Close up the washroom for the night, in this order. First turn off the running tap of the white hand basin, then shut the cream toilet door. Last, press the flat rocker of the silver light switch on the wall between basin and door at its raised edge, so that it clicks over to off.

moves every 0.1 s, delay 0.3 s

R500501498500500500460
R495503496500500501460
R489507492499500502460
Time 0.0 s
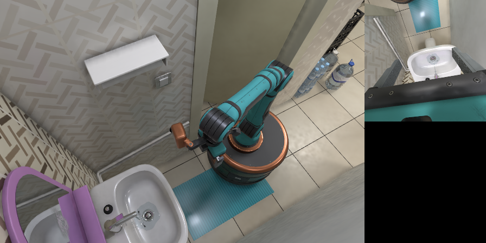C562 R526717333500600500548500412110

R476514485497500505460
R463521477496500508460
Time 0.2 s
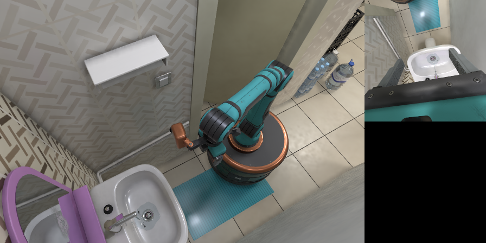C562 R526717333500600500548500412087

R451526470494500511464
R445529465494500512500
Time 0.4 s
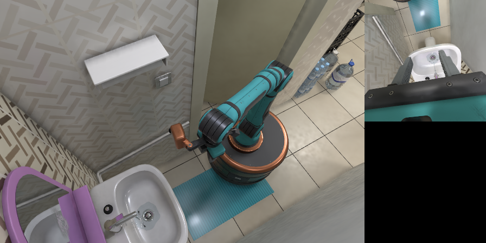C562 R524718332498600499548500412047

R442530464493500513500
R441530464493500513500
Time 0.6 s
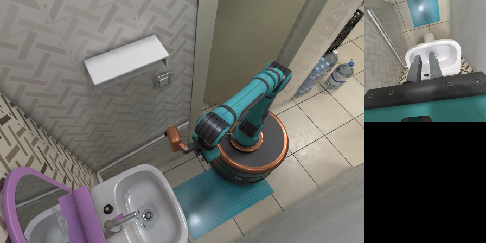C562 R518721329494600497548500412007

R441531464492500514500
R440530464492500514500
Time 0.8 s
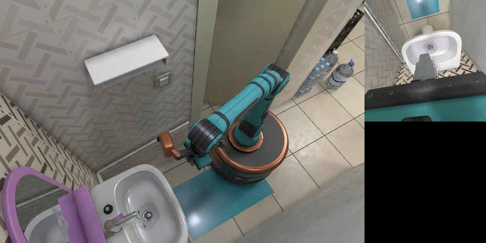C562 R508726323487599493548500412000

R441531464492500514500
R441530463492500514500
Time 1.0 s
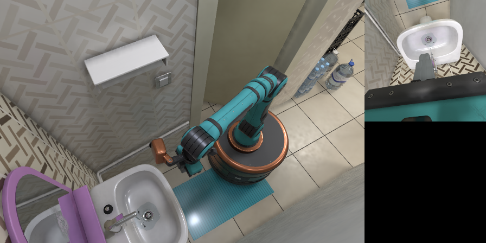C562 R499731317480597489548500412000

R441530463492500514500
R441530463492500514500
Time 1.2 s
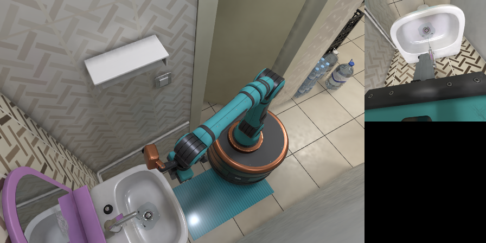C562 R489736312473595485548500412000

R441530464493500514500
R441530464493500514500
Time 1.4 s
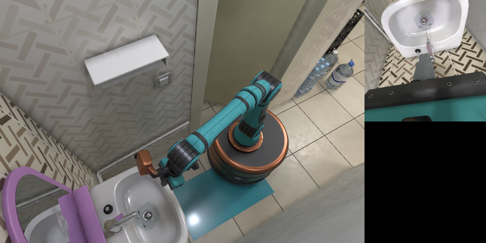C562 R479741306466592481548500412000

R441529464493500514500
R441529464492500514500
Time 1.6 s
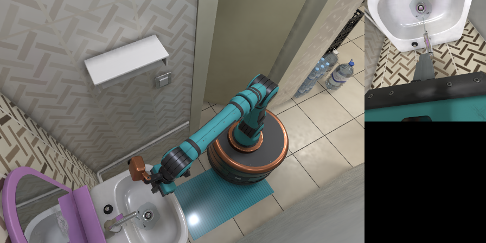C562 R470745300459588477548500412000

R442528464492499513500
R444528465492499513500
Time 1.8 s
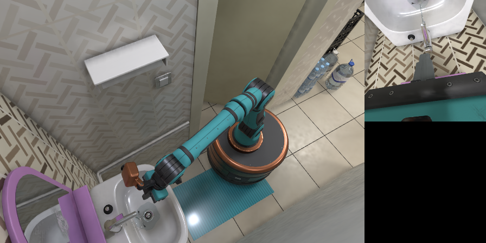C562 R460750295452584474548500412000

R452524470494500511500
R463519477495500509500
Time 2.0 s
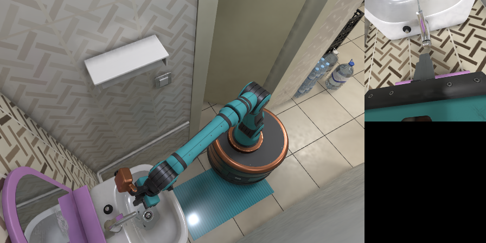C562 R450754289446579471548500412000

R477512485497500506500
R488507492
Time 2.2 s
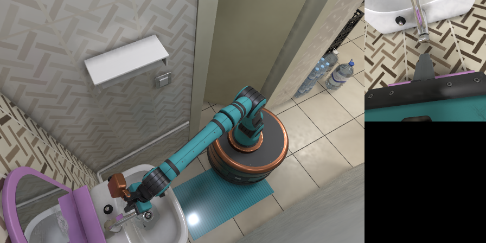C562 R441759284441574467548500413000

hold
hold
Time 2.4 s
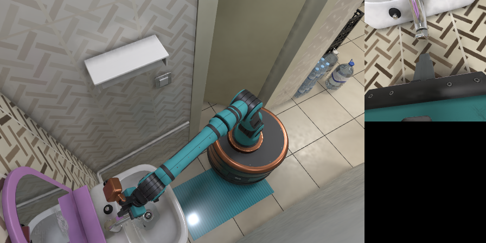C562 R435762280438570466548500412000

hold
hold
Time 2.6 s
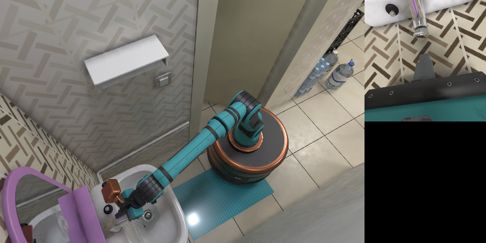C562 R433762279436569465548500413000

hold
R500503497
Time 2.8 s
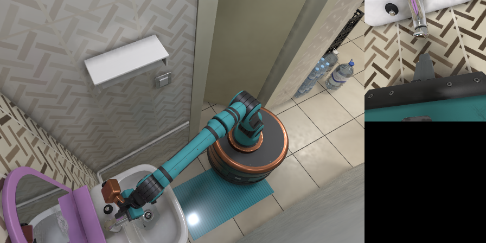C562 R433762279436569465548500413000

hold
hold
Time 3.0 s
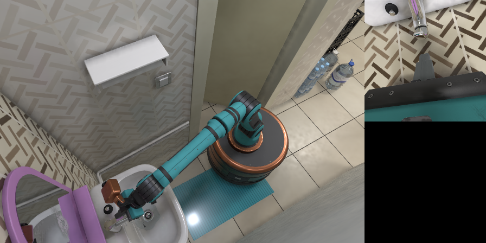C562 R433762279436569465548500413000

R499503498
hold
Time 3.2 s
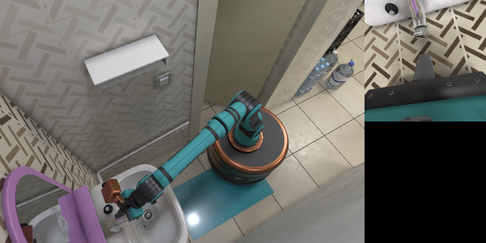C562 R433763279436568465548500413000

hold
R498508498
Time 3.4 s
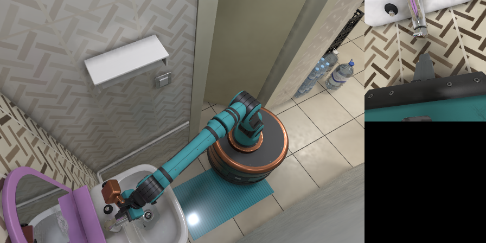C562 R433763279436569465548500413000

R496516499
R493526499
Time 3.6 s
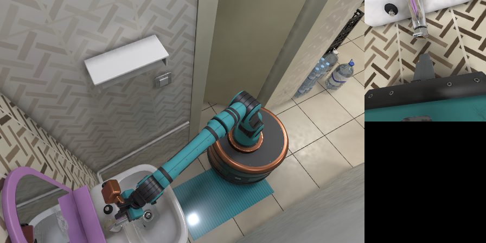C562 R433763279436569465548500413000

R492532499
R496530500
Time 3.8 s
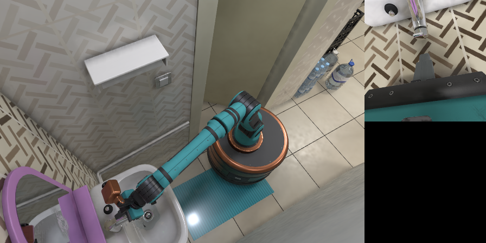C562 R433764279436568465548500413000

R500526501
R503520501
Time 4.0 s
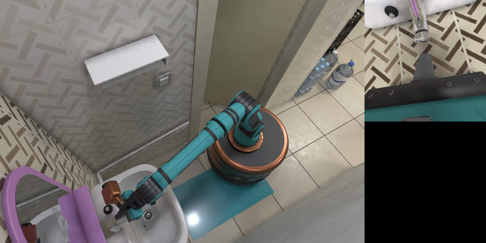C562 R432768279436569465548500412000

R504518501500500500500
R503517500
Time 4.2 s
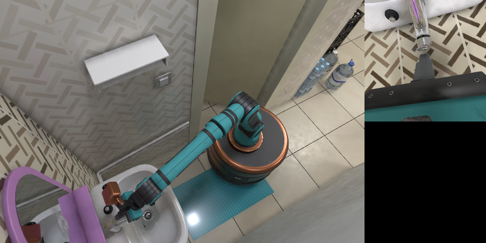C562 R431773279436569465548500412000

R503515500
R502511500
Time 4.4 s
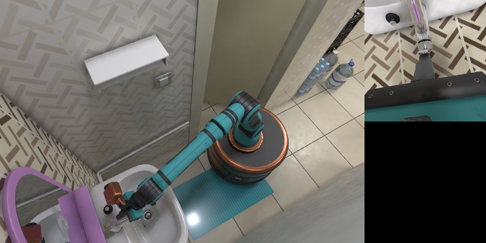C562 R432776280436568465548500413000

hold
hold
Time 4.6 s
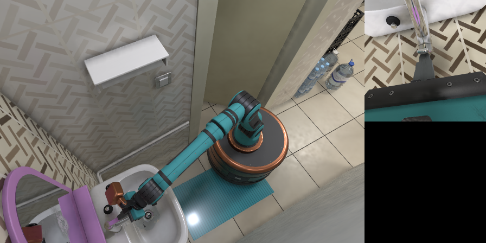C562 R432778280436568465548500412000

hold
R505501502
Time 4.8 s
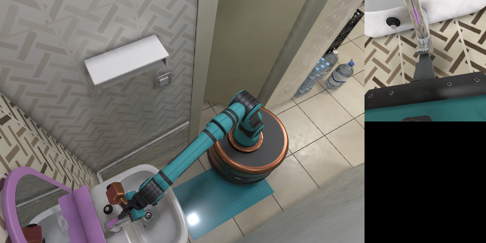C562 R433778280436568464548500413000

R512493507501500499540
R524483518501500499540
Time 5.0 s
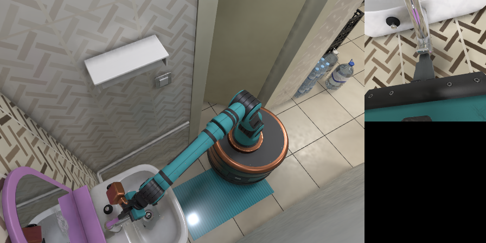C562 R433778280435567464548500413000

R535474530501500499540
R541476542501500499540
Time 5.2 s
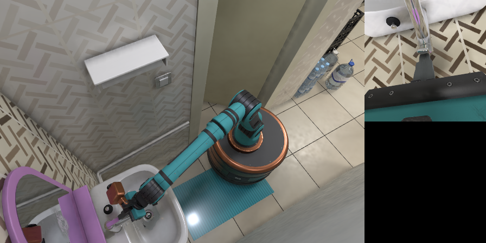C562 R433778280435567464548500413000

R543485551
R543492556
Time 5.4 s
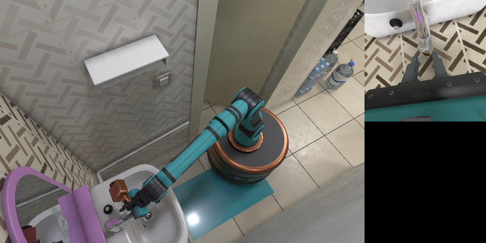C562 R437775283436568464548500413040

R543495558501501499500
R544495558
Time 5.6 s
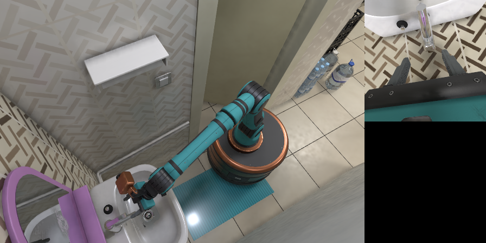C562 R444771291436568465549500413069

R543496559
R543496559501501498500
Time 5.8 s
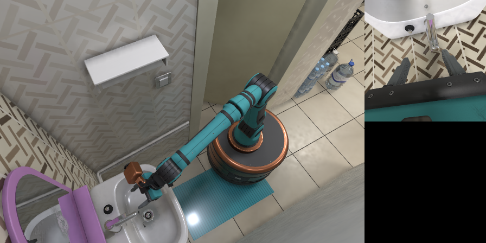C562 R452769300436568465549500413070

R543496559
R543496558501502498500
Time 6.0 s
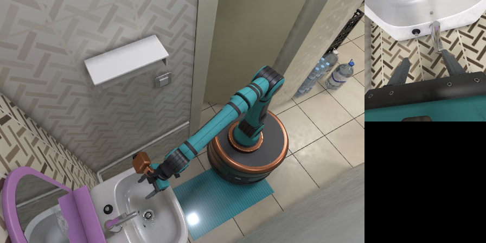C562 R459768310436568465548500412070

R543496559
R543496559501502499500
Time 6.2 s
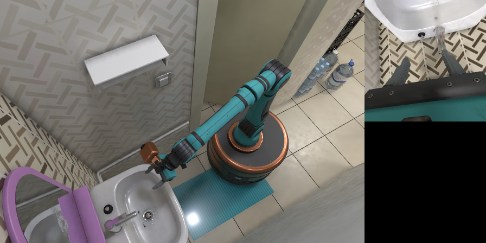C562 R466767320436569465548500412070

R543495558501502499500
R543495558501503499500
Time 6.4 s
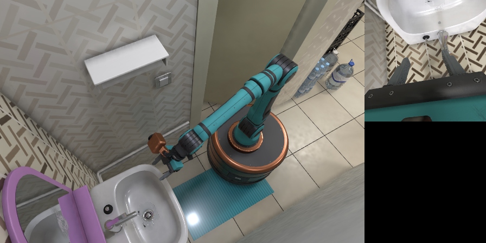C562 R473766330436569466547500412070

R543495558501503499500
R543496559501503499500
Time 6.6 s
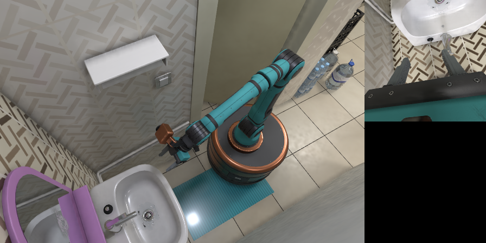C562 R481765340436569467546500411070

R543496559501504499500
R543496559501505499500
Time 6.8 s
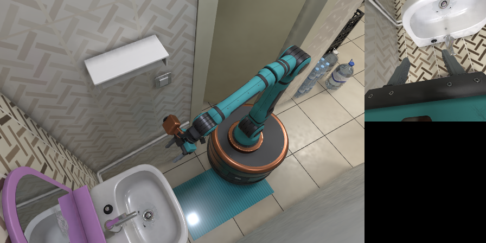C562 R488764350436570468545500411070

R543496559501505499500
R543495559501505499500
